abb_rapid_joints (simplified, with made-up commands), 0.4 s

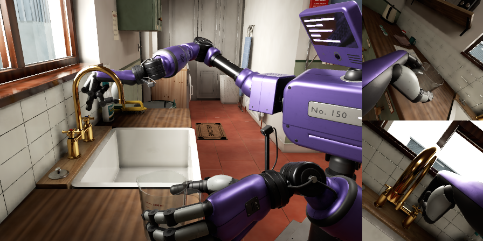R joints 14 116 -4 112 38 -52 90, 809 -837 1081, 48 -33 -81, 67 -46 58, 0, tips 37 77 140, 30 84 218, 10 76 130, -17 70 116, -39 68 104. L joints 65 7 -45 95 15 -55 108, 962 -162 988, 33 -90 -29, -94 -35 0, 105, tips 27 -18 218, 37 -149 219, 7 -148 219, -22 -144 213, -48 -154 192. Torso joints 252. Camera 1335 261 1383, -67 -67 -31, -71 71 0
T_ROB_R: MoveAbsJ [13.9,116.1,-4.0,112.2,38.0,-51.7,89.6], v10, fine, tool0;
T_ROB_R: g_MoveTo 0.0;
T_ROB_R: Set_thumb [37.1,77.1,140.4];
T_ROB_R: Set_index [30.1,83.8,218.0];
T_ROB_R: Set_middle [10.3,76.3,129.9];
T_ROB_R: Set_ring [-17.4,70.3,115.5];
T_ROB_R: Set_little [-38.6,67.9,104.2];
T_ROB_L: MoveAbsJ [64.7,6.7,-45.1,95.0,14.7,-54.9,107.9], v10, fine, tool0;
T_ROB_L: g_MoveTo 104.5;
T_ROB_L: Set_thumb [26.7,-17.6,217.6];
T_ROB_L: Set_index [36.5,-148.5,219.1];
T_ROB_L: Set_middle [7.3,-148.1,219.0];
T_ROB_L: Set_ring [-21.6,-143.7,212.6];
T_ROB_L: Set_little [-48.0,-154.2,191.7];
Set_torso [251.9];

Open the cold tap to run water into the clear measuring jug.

T_ROB_R: MoveAbsJ [14.1,116.1,-4.1,112.3,37.9,-51.7,89.6], v10, fine, tool0;
T_ROB_R: Set_thumb [37.1,77.2,140.2];
T_ROB_R: Set_index [30.1,83.8,218.2];
T_ROB_R: Set_middle [10.3,76.3,129.8];
T_ROB_R: Set_ring [-17.4,70.3,116.1];
T_ROB_R: Set_little [-38.5,67.9,104.1];
T_ROB_L: MoveAbsJ [65.5,6.3,-44.7,95.1,15.1,-56.0,107.7], v40, fine, tool0;
T_ROB_L: g_MoveTo 89.8;
T_ROB_L: Set_thumb [27.4,-39.3,215.9];
T_ROB_L: Set_index [35.8,-133.7,218.4];
T_ROB_L: Set_middle [7.3,-140.5,218.3];
T_ROB_L: Set_ring [-21.5,-140.9,212.6];
T_ROB_L: Set_little [-48.1,-155.6,191.6];
